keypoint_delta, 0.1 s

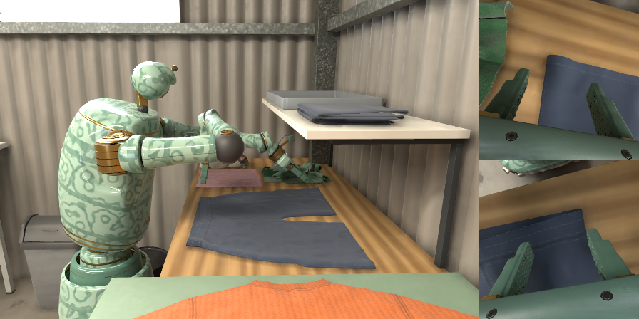R -130 372 1267, -13 99 0, -2 0 100, 62. L 252 400 1407, 76 65 2, 3 0 -100, 66. Base. Camera 1229, 0 23 97, 100 0 0

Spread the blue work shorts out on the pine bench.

R501525505499499505500499496 L514516499501497503501499494 B500500500
